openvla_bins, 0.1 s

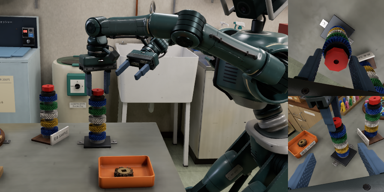R -57 -78 1326, -56 59 -58, -80 -20 56, 77. L -151 -17 1221, -4 95 31, -87 12 -47, 49. Base. Camera 520, 4 -96 -28

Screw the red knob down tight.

128 128 128 128 128 128 178 127 128 128 128 138 131 22 128 128 128
